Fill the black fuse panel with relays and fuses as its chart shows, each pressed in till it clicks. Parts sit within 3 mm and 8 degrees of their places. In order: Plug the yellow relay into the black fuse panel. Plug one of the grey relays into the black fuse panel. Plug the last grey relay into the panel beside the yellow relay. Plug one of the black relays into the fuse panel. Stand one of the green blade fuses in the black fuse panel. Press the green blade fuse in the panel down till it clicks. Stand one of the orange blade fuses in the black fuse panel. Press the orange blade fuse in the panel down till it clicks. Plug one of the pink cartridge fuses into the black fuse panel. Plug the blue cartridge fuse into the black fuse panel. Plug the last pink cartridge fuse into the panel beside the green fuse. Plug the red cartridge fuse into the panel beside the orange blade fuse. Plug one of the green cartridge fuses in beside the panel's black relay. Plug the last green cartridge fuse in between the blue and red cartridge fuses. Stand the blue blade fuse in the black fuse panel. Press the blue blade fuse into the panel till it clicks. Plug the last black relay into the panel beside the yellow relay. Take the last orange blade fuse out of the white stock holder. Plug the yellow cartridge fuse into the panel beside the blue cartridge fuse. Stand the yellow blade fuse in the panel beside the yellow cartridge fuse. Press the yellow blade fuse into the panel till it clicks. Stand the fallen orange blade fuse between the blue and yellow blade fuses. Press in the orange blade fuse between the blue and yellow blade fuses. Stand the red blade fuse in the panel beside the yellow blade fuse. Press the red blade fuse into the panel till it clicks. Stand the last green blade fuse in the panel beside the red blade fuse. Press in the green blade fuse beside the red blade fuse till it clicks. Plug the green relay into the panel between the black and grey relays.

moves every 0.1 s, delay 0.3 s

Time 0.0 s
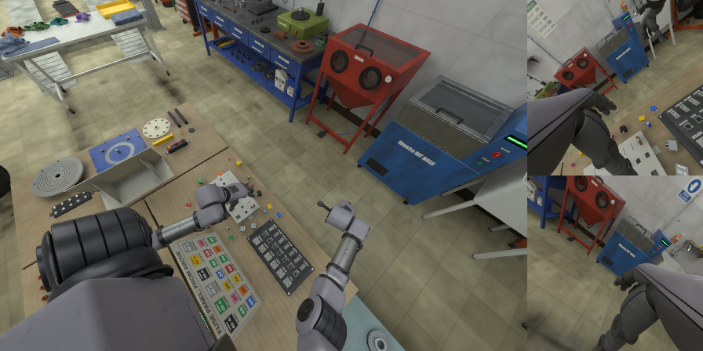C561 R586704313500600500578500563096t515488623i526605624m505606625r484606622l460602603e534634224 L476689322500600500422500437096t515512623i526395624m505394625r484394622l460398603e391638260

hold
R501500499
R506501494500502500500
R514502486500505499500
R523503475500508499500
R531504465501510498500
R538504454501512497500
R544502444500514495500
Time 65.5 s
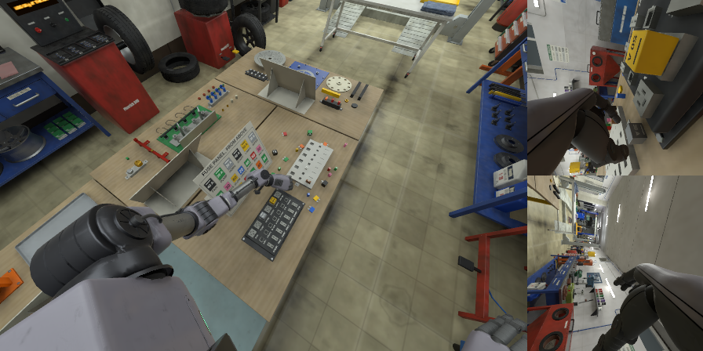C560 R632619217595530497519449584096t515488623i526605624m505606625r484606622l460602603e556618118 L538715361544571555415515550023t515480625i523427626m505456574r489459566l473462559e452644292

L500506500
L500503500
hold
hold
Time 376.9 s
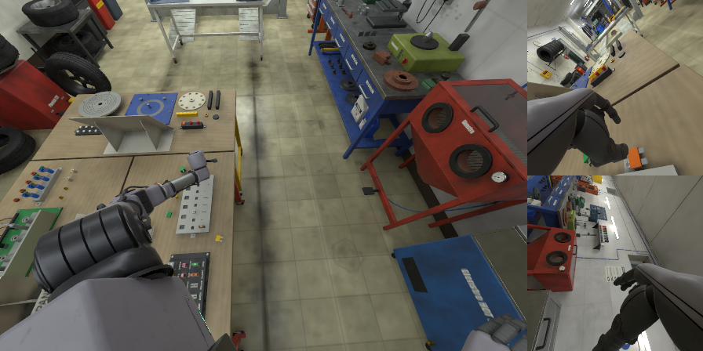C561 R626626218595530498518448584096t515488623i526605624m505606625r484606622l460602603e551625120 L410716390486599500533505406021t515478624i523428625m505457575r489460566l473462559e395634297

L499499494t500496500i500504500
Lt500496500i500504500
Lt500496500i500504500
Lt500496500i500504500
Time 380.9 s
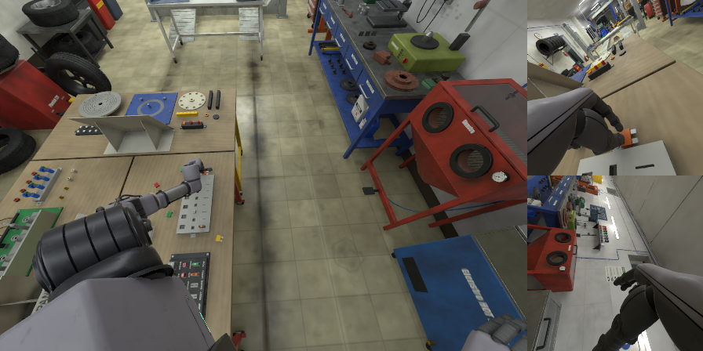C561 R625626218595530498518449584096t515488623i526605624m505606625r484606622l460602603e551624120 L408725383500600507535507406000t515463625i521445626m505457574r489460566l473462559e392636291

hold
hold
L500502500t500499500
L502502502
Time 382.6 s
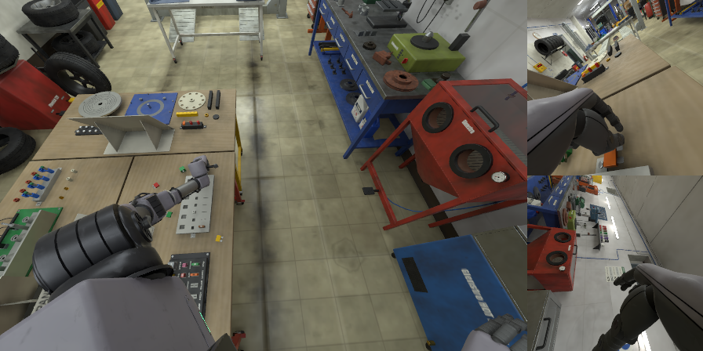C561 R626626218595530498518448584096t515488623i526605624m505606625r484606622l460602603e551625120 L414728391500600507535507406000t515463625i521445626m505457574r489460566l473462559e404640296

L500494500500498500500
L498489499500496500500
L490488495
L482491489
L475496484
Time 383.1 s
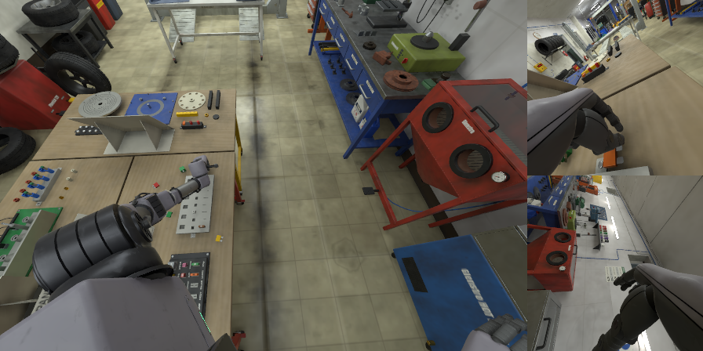C561 R626626218595530498518449584096t515488623i526605624m505606625r484606622l460602603e551625120 L414727391500600507536507407000t515463625i521445626m505457574r489460566l473462559e403640296

L474500484
L481504489
L490508494
L497509498
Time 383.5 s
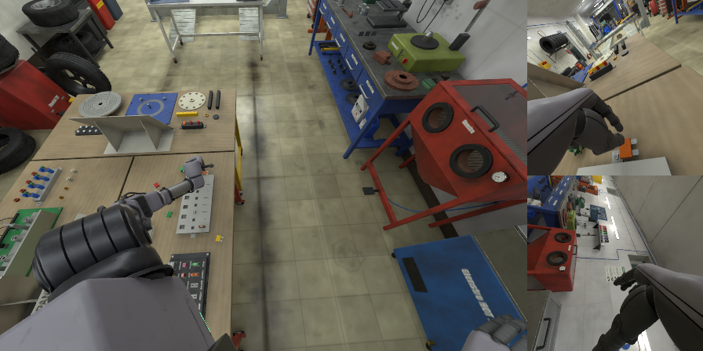C561 R626626218595530498518448584096t515488623i526605624m505606625r484606622l460602603e551624120 L409723387499600507538507408000t515463625i521445626m505457574r489460566l473462559e394636293

L500508500
L500505500
L500503500
hold
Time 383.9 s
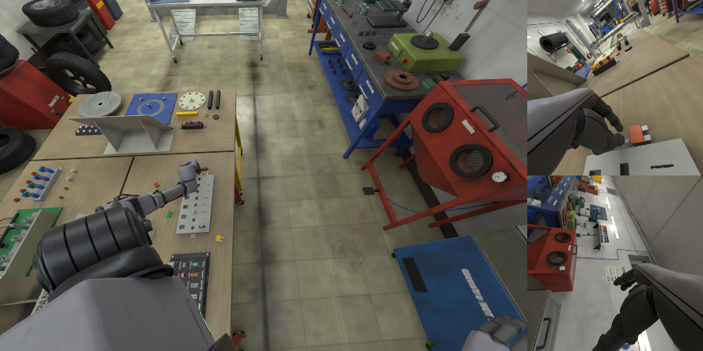C561 R626626218595530498518449584096t515488623i526605624m505606625r484606622l460602603e551625120 L402726383500600507538507408000t515463625i521445626m505457574r489460566l473462559e391635291

hold
hold
hold
L501500500
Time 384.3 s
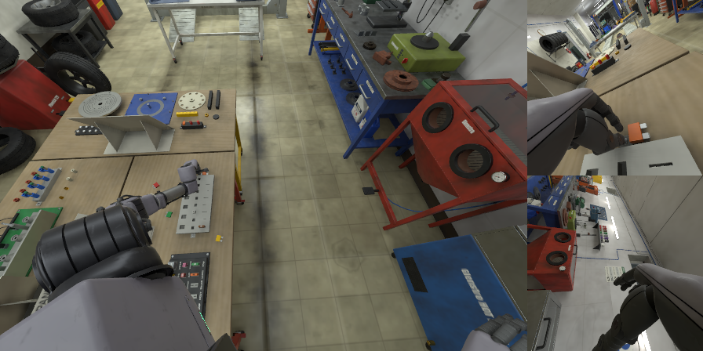C561 R626626218595530498518448584096t515488623i526605624m505606625r484606622l460602603e551625120 L402727383499600507538507408000t515463625i521445626m505457574r489460566l473462559e393636291

L503500500
L505500500
L506500501
L506500502
L505500502
L505500502
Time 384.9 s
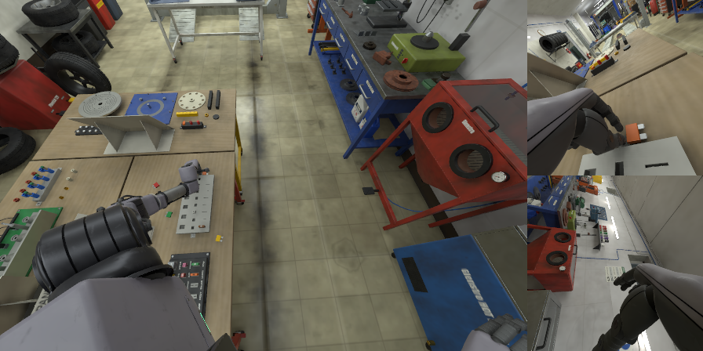C561 R626626218595530498518448584096t515488623i526605624m505606625r484606622l460602603e551625120 L403727383500600507538507408000t515463625i521445626m505457574r489460566l473462559e393636291

L505501503
L505501504
L505501504
L505500503
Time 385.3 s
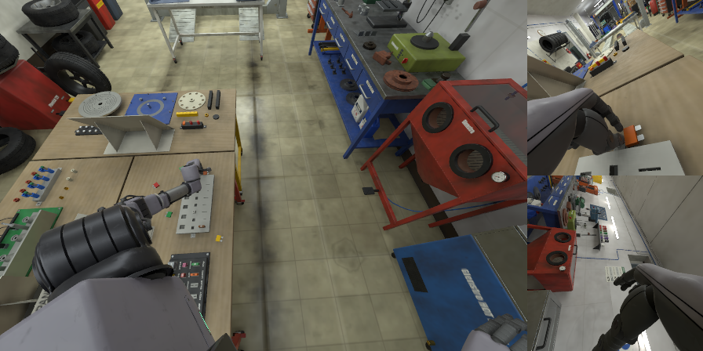C561 R626626218595530498518449584096t515488623i526605624m505606625r484606622l460602603e551625120 L405727384499600507538507408000t515463625i521445626m505457574r489460566l473462559e395637292

L505500503
L505500504
L505501504
L504501504
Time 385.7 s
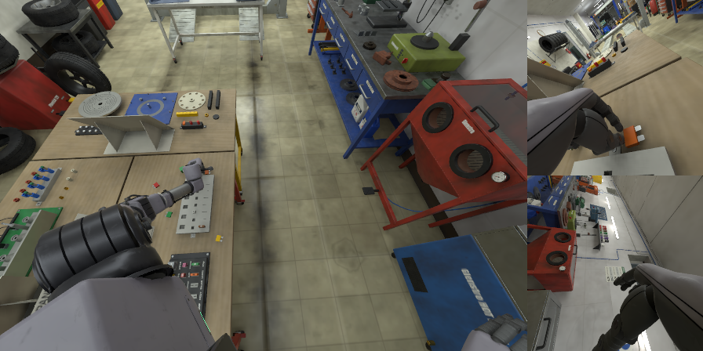C561 R626626218595530498518448584096t515488623i526605624m505606625r484606622l460602603e551625120 L408728386500600507538507408000t515463625i521445626m505457574r489460566l473462559e397638293

L505500504
L505499504
L504500503
L504500503
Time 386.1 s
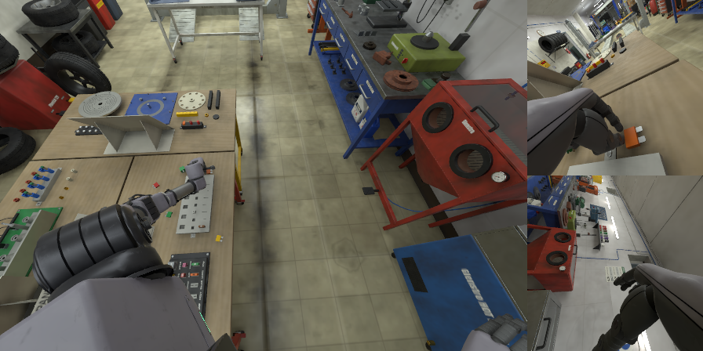C561 R626626218595530498518449584096t515488623i526605624m505606625r484606622l460602603e551625120 L409728387499600507538507408000t515463625i521445626m505457574r489460566l473462559e400639294

L503500502
hold
hold
L502500502
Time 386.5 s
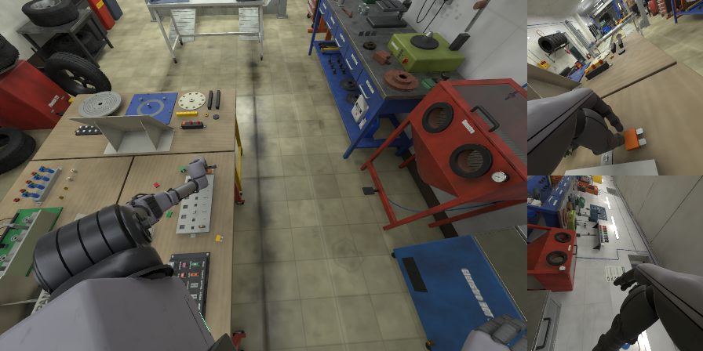C561 R626626218595530498518448584096t515488623i526605624m505606625r484606622l460602603e551625120 L411728389499600507538507408000t515463625i521445626m505457574r489460566l473462559e402640295

L505500504
L507500506
L508500506
L508500506
L509500506
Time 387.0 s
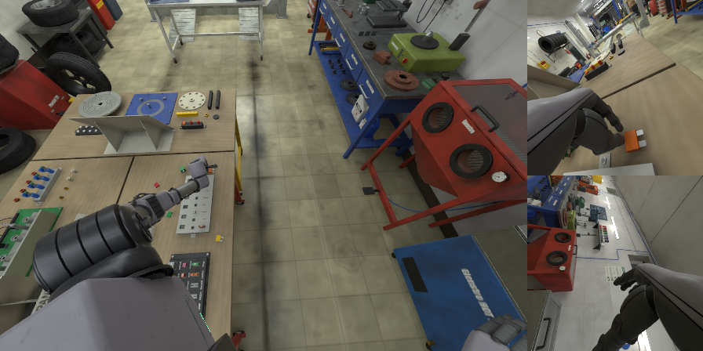C561 R626626218595530498518448584096t515488623i526605624m505606625r484606622l460602603e551625120 L412728390500600507538507408000t515463625i521445626m505457574r489460566l473462559e403640295

L508500506
L507500506
L504500504
hold
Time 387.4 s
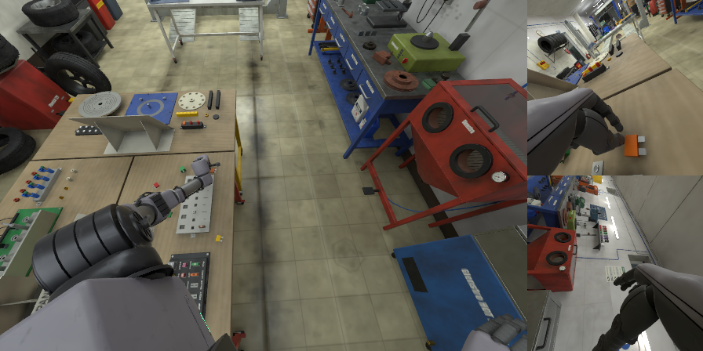C561 R626626218595530498518448584096t515488623i526605624m505606625r484606622l460602603e551625120 L416728392500600507538507408000t515463625i521445626m505457574r489460566l473462559e407641297

hold
L499498500
L499495500
L498488500
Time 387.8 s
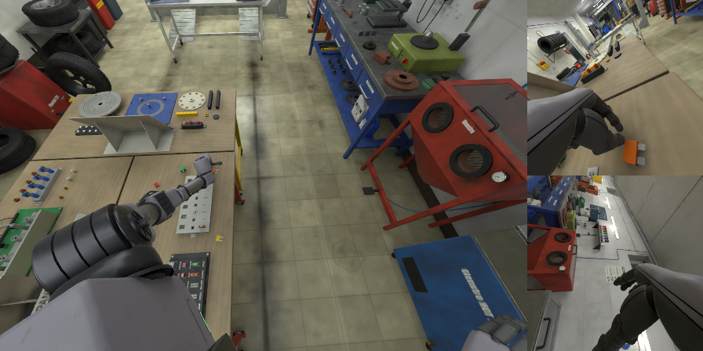C561 R625626218595530498518448584096t515488623i526605624m505606625r484606622l460602603e551625120 L418728394499600507538507408000t515463625i521445626m505457574r489460566l473462559e410642298

L500481499500501500500
L503480495500506500500
L507483490499512500500
L509485488499515500500
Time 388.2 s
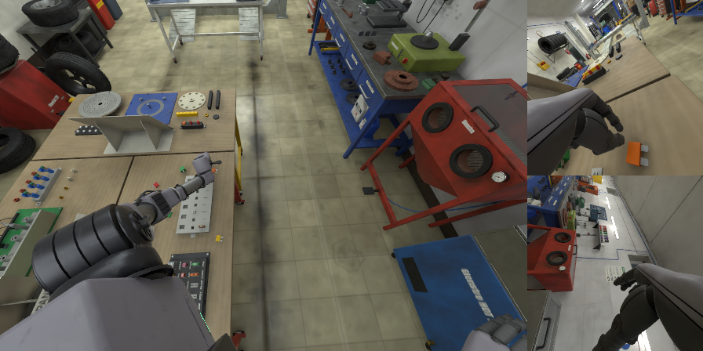C561 R626626218595530498518448584096t515488623i526605624m505606625r484606622l460602603e551625120 L417724394499600507538507408000t515463625i521445626m505457574r489460566l473462559e407641298

L509487489500514500500
L507490491500511500500
L505493493500508500500
L503497496500505499500
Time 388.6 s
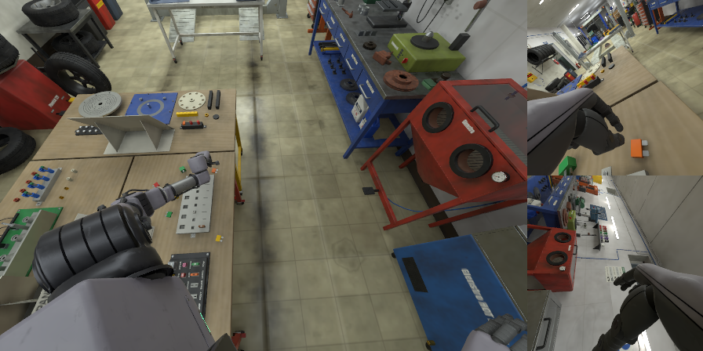C561 R626626218595530498518448584096t515488623i526605624m505606625r484606622l460602603e551624120 L420717390500600507522507403000t515463625i521445626m505457574r489460566l473462559e396636296

L501499498
hold
hold
hold
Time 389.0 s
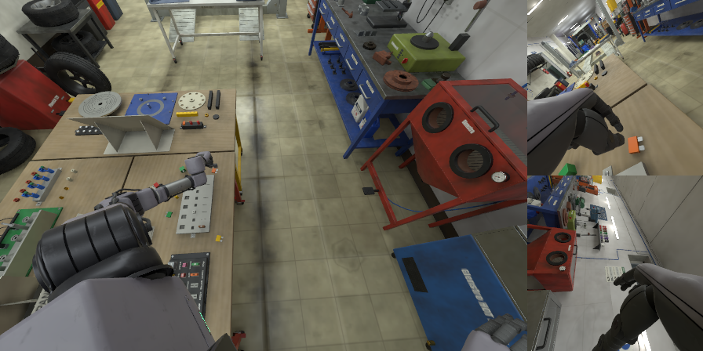C561 R626626218595530498518448584096t515488623i526605624m505606625r484606622l460602603e551625120 L422715388501600507512507401000t515463625i521445626m505457574r489460566l473462559e390632294

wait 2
L499509500
L498517500499501500500
L499522499
L500521500
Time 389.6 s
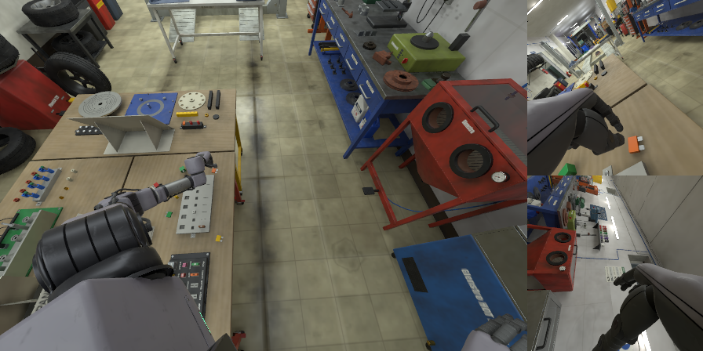C561 R626626218595530498518448584096t515488623i526605624m505606625r484606622l460602603e551625120 L422715388501600507512507401000t515463625i521445626m505457574r489460566l473462559e390632294

L500520500
L500515499
L500510499
L500506501
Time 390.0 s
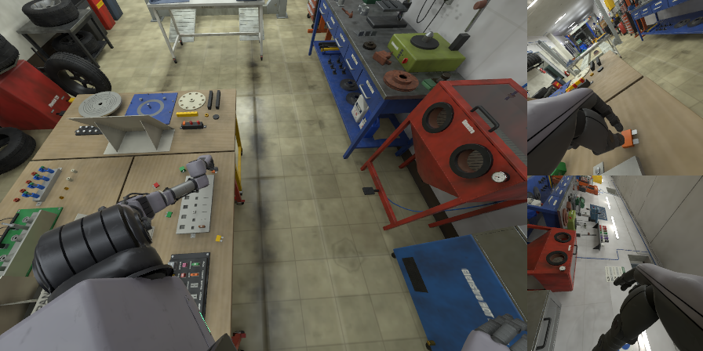C561 R626626218595530498518449584096t515488623i526605624m505606625r484606622l460602603e551625120 L422724388502600506511506401000t515463625i521445626m505457574r489460566l473462559e396637293

L504503505
L507503507
L510503509t501500500
L511503509
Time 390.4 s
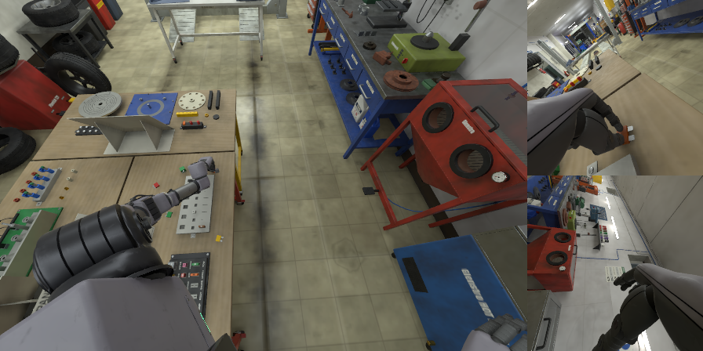C561 R625626218595530498518448584096t515488623i526605624m505606625r484606622l460602603e551625120 L422727388502600506511506401000t515462625i521445626m505457574r489460566l473462559e401640293

L507503506
hold
hold
Lt501502500
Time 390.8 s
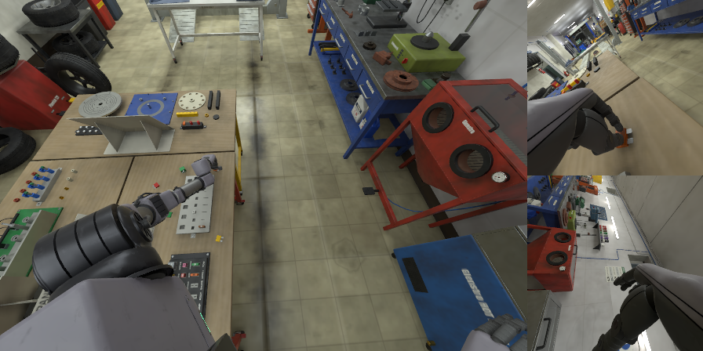C561 R625626218595530498518448584096t515488623i526605624m505606625r484606622l460602603e551625120 L426727392502600506511506401000t514461624i521445626m505457574r489460566l473462559e406641296

hold
L499501498
L499498497t500503501
L498491497
L498483499
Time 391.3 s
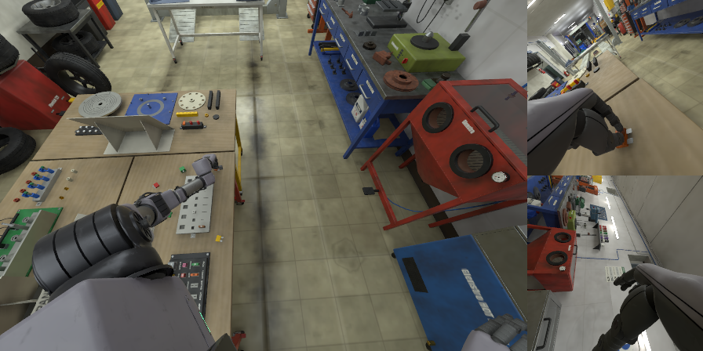C561 R625626218595530498518448584096t515488623i526605624m505606625r484606622l460602603e551625120 L426727392502600506511506401000t515461624i521445626m505457574r489460566l473462559e407641296

L499479502499503501500t500499500
L500481502498508501500
L500486502497509501500t499503500i500496500
L499490502497508501500t500507500i501493500
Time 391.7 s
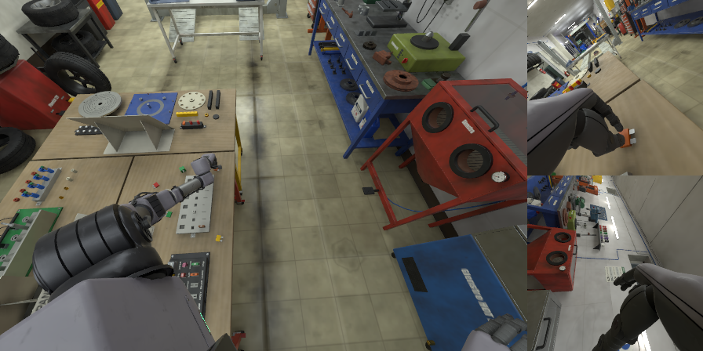C561 R626626218595530498518449584096t515488623i526605624m505606625r484606622l460602603e551624120 L425724392501600506511506401000t515464625i521445626m505457574r489460566l473462559e402640296

L500494501498505500500t500510500i501490500
Lt500511500i501489500
Lt500511500i501489500
hold
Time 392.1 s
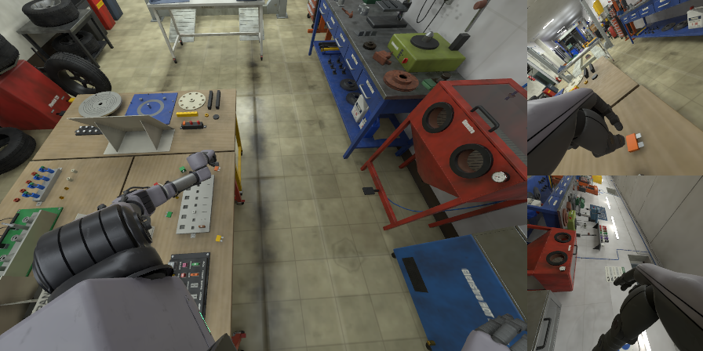C561 R626626218595530498518448584096t515488623i526605624m505606625r484606622l460602603e551625120 L425717392500600503501503400002t515466625i521441626m505457574r489460566l473462559e396635298

hold
hold
hold
hold
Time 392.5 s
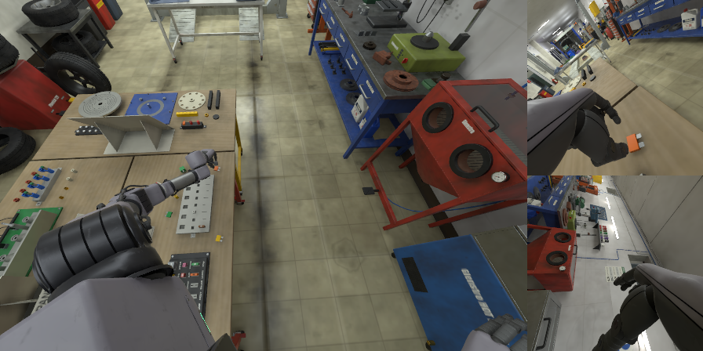C561 R626626218595530498518448584096t515488623i526605624m505606625r484606622l460602603e551625120 L425717392500600502498502400021t515479625i523428626m505457574r489460566l473462559e395634298

L498509499500501500500
L497518498501501500500
L498523498501501500500
L500522499
L500518500
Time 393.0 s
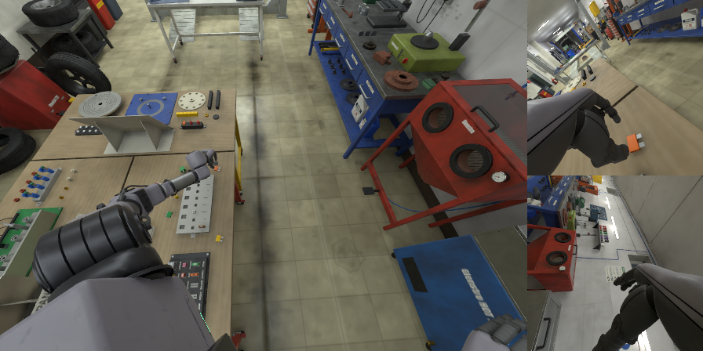C561 R625626218595530498518448584096t515488623i526605624m505606625r484606622l460602603e551625120 L425718392500600502498502400023t515480625i523427626m505457574r489460566l473462559e396634298

L500514500
L500509500
L500505501
L500503500
